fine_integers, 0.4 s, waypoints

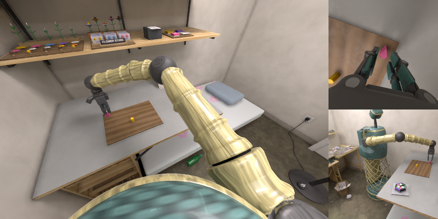R 792 309 75, 1 1 -100, 94 33 1, 32. Base. Head -10 44. Camera 131 -15 654, 71 -13 -70, -18 -98 0
79243,30936,7484,-18175,-25619,-155,3241,0,0,0,-1804,7705

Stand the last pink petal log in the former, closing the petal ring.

79332,31030,5617,-18176,-25620,-150,3241,1,2,1,-1804,7705
